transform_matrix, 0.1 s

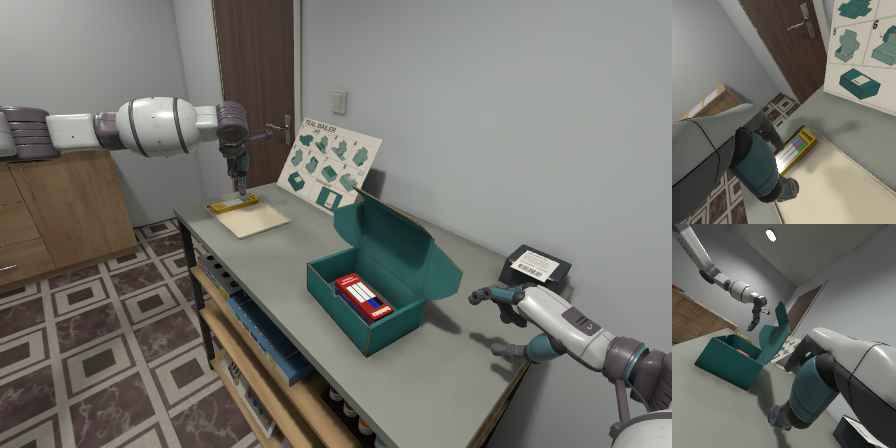R 834 -280 101, 14 65 -75, 16 73 67, 45, tips 21 13 153, 21 103 155, 9 54 93. L 777 535 107, 0 -1 -100, -28 -96 1, 36, tips 22 -19 154, 21 -96 155, 9 -55 92. Base. Camera 346 -378 509, 61 63 -48, 74 -67 5
right matrix: -0.978 0.158 0.138 0.834 0.210 0.729 0.652 -0.280 0.003 0.666 -0.746 0.101; gripper: 0.045; thumb: 0.021 0.013 0.153; index: 0.021 0.103 0.155; middle: 0.009 0.054 0.093
left matrix: 0.960 -0.280 0.004 0.777 -0.280 -0.960 -0.014 0.535 0.008 0.013 -1.000 0.107; gripper: 0.036; thumb: 0.022 -0.019 0.154; index: 0.021 -0.096 0.155; middle: 0.009 -0.055 0.092
base: 0.000 0.000 0.000

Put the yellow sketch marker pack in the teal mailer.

right matrix: -0.978 0.159 0.137 0.834 0.210 0.729 0.652 -0.280 0.004 0.666 -0.746 0.100; index: 0.021 0.104 0.155
left matrix: 0.999 -0.041 0.007 0.779 -0.041 -0.999 0.000 0.588 0.007 -0.001 -1.000 0.103; gripper: 0.035; thumb: 0.022 -0.020 0.153; middle: 0.009 -0.054 0.092
